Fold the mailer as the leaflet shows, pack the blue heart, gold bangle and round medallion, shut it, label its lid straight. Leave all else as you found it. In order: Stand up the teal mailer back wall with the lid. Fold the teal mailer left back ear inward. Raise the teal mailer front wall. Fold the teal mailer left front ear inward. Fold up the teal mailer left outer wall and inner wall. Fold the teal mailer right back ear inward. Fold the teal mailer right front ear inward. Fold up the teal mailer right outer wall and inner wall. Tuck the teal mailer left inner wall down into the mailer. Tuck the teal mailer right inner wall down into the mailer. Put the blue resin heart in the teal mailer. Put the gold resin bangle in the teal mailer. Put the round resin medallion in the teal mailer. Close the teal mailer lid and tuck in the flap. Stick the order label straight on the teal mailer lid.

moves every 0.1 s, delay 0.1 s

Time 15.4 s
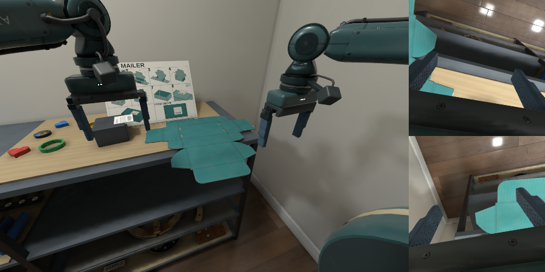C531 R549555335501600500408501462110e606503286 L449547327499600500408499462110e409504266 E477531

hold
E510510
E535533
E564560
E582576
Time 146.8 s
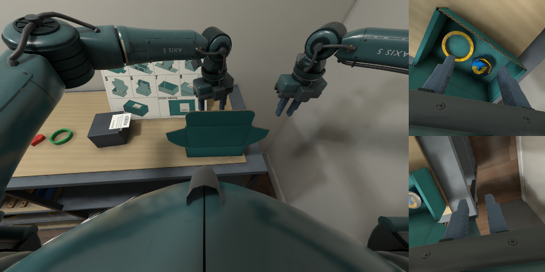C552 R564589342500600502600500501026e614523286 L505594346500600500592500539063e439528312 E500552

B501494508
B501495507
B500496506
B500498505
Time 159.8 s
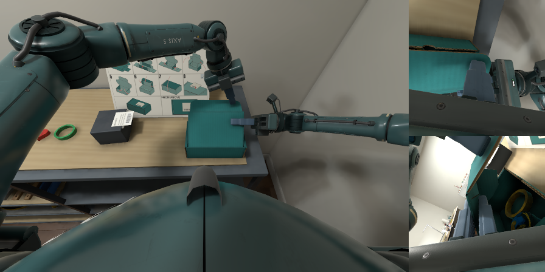C552 R521595338400501501501575567008e612550288 L523591354537593499593463500000e441530312 E500552

R499502501496499501500 L495533490
R500503502494499502500 L494529486
R501504503492500502500 L494525486
R501506505489501501500 L495519490
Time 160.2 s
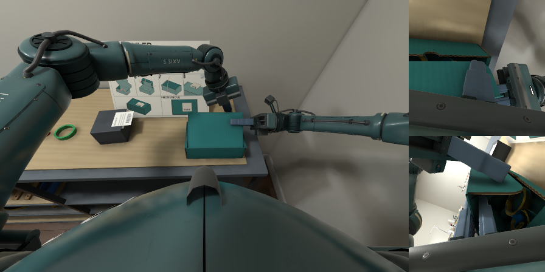C552 R520597338400501499500580560008e610551289 L521601350537593500593463500000e439534313 E500552

R501508506487501501500 L497513495
R500510506486501501500 L499508500
R500510506486501501500e492502506 L500505504
R501508505489501501500 L501502503
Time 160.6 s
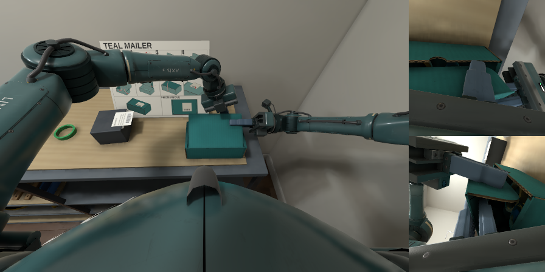C552 R521600340400500499500590544008e608552291 L520606350537593500593463500000e437536313 E500552

R500505503495501500500 L500501501
R500502502
hold
hold
L502494505
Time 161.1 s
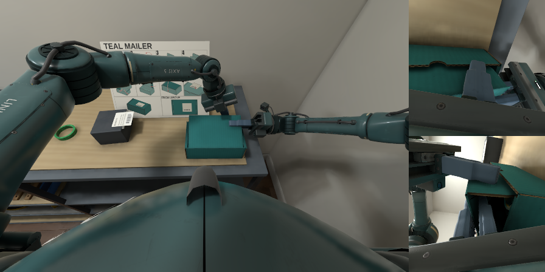C552 R521602341400501500500593537008e606553293 L520606351537593500593463500000e438537313 E500552

L503485512
L500472511
L494464506
L489468496
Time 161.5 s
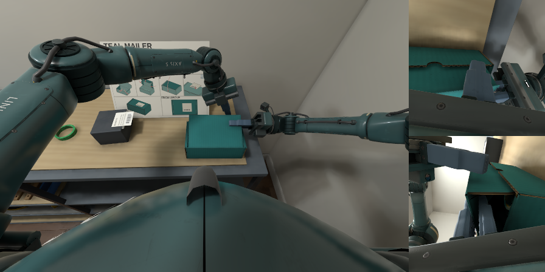C552 R520602341400500500500593537008e606553293 L521600355537593500593463500000e440535313 E500552

L487480486
L486495479
L485506477
L487515482
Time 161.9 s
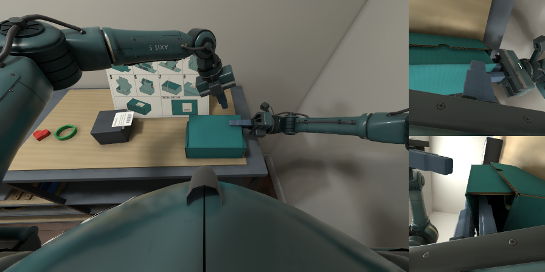C552 R521602341400501500501593537008e606553293 L516591350537593500593463500000e432529312 E500552

R501500500500500501516 L491518491
R501497499 L496514497
R501494498
R505494498
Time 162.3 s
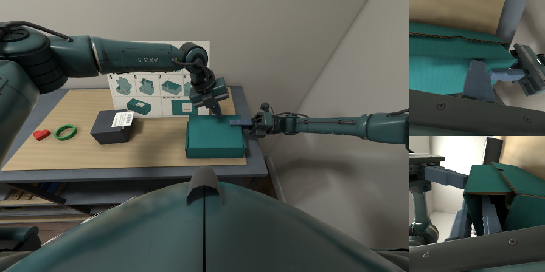C552 R521602341400500500500593537020e606553292 L512597345538593500593462500000e426530311 E500552

R513497499
R528499500
R541499500 L500503500
R549500499e513494488 L500505500
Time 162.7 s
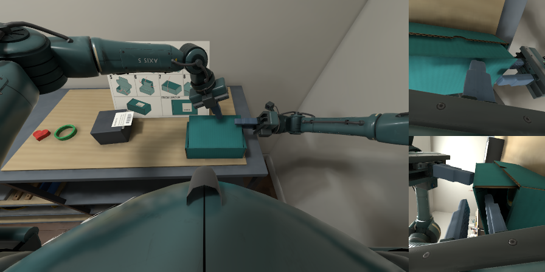C552 R527600341400500500500593537024e609552290 L512597344538593500593462500000e426530311 E500552

R547501500 L500508501
R529500501 L500514503
R510500500 L500519504
L500521504
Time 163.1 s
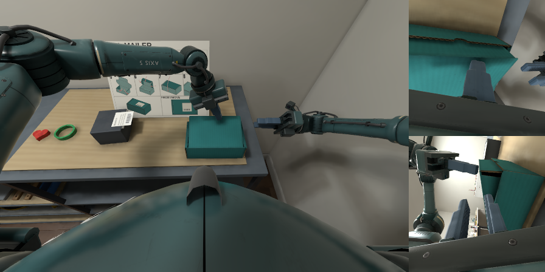C552 R544600341400500500500593537024e614550286 L511599345538593500593462500000e426532311 E500552

L500519503500500500500
L500514502
L500509501
hold
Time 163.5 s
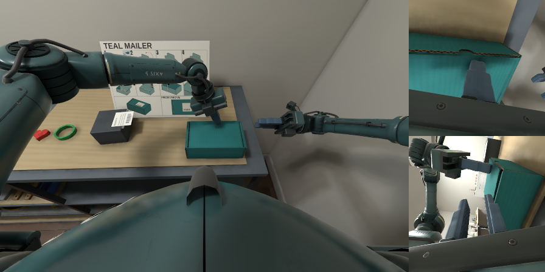C552 R545600340400500500500593537024e614550286 L512607346538593500593462500000e428536312 E500552

L500502501
R500500500
hold
hold
R476493513495506490503 L488483503500500502500
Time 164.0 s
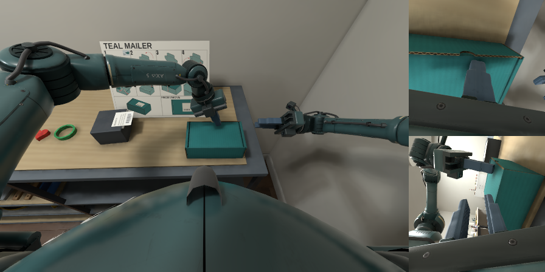C552 R545600340400500500500593537024e614550286 L512608346538593500593462500000e428537312 E500552

R453487525490511481500 L474467505500500505500e485474496
R442484530489514478500 L456462508501500508500
R442488530489517478500 L442470509500500510500
R443492532490521479500e472463526 L436473511499500511500
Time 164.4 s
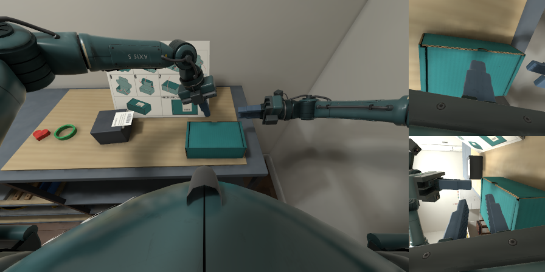C552 R526595351404525515528593523027e613540289 L498596349529596501596471500000e422529310 E500552

R444495533493525481500e464465528 L435474512500500512500
R448494531497529485500 L439475511500500511500
R452492528500532488500 L443477509500500510500
R458488522503533493500e469520520 L448478509500500510500
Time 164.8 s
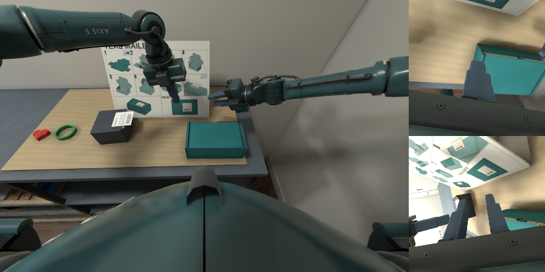C552 R503591364425549545554584500027e599528300 L471585354514599500599486500000e410521304 E500552

R463484515507534500500 L451480509500499510500
R468479512510536505500e460537518 L454482508499499509500
R475480503512538511500e451537516 L470487505499500506500
R479483492514539517500e445543511 L488495502
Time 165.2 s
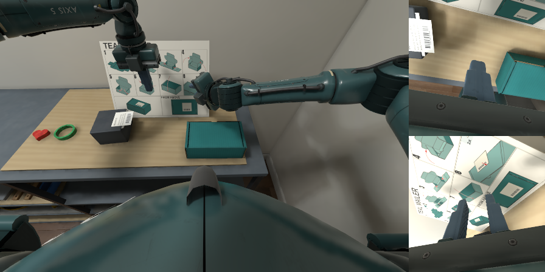C552 R488584371457541580548586482027e584540308 L451577357501600500600499501000e404516300 E500552

R488494480516540523500e439551504
R496504470518541528500
R499508471515530523500 L500500500
R499505484508514511500
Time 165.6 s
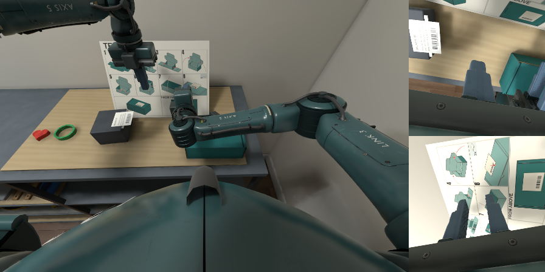C552 R484582360503510599502599489027e556563308 L450576357500600500600500500000e404515299 E500552

hold
R501501500500501500500
hold
hold
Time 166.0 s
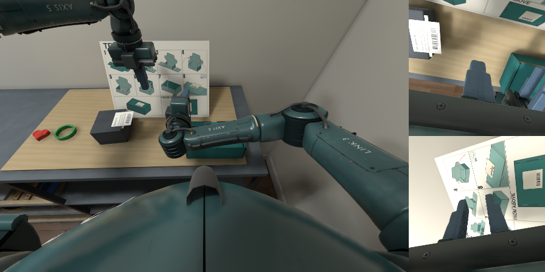C552 R484583359507508599499600492027e554565308 L450576357500600500600500500000e403515299 E500552

hold
hold
L501500500
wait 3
B500500505
B500501518
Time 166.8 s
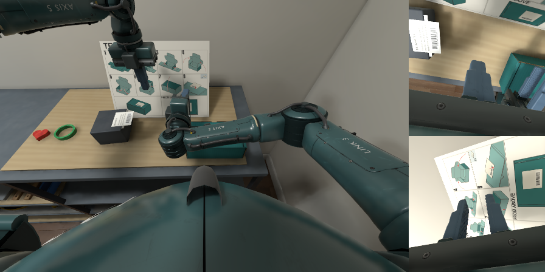C552 R484583359507509599499600491027e554565308 L450576357500600500600500500000e404515299 E500552

B500503535
B501505550
B501506561
B500506567
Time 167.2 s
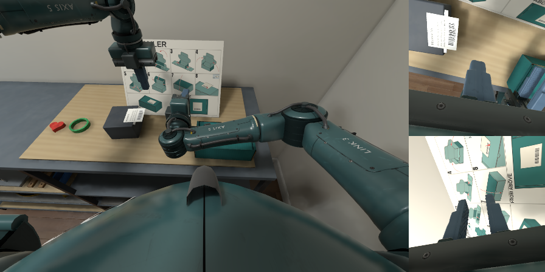C552 R484583359507509599499600491027e554565308 L450576357500600500600500500000e403515299 E500552

B500505567
B500505563
B500505554
B500504541
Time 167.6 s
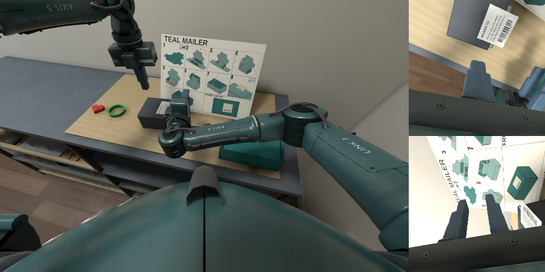C552 R484583359507509599499600492027e554565308 L450576357500600500600500500000e404515299 E500552

B501502524
hold
hold
hold
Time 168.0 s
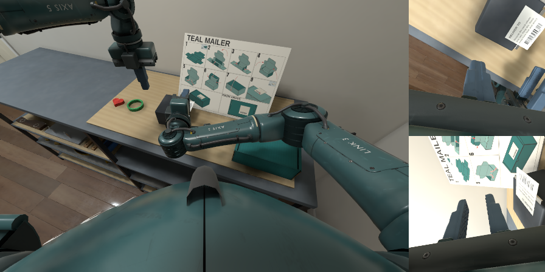C552 R484583359507509599499600491027e554565308 L450576357500600500600500500000e404515299 E500552

hold
hold
hold
hold
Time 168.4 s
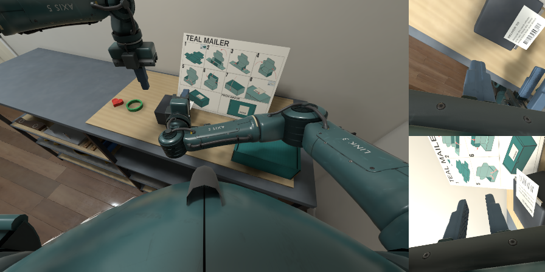C552 R484583359507509599499600491027e554565308 L450576357500600500600500500000e404515299 E500552

R496522494
R492540489500499500500
R493532490
hold
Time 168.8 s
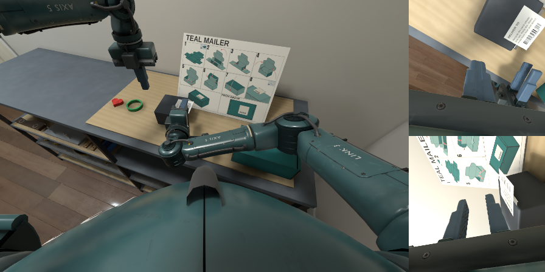C552 R482593356506509599499600491027e552569306 L450576357500600500600500500000e404515299 E500552

hold
hold
R503515500500499500500
R506528500500498500500e505509496
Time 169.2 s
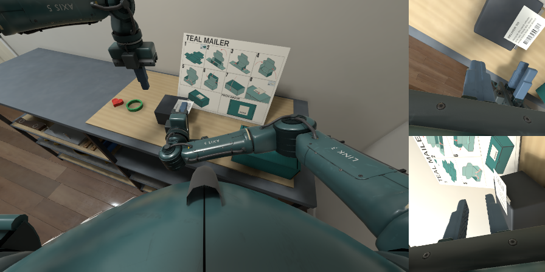C552 R481594356506508599499600492027e551571305 L450576357500600500600500500000e404515299 E500552

R505529504e503508496
R502521510
R500512515
R501506518
